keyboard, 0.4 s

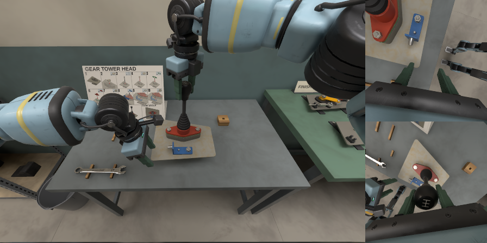R 7 265 396, -2 100 -2, 69 3 72, 49. L -111 421 250, 26 96 2, 5 1 -100, 60. Base. Head 0 46. Camera 1335, 0 72 70, 100 0 0

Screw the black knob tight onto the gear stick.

R> e18 x4
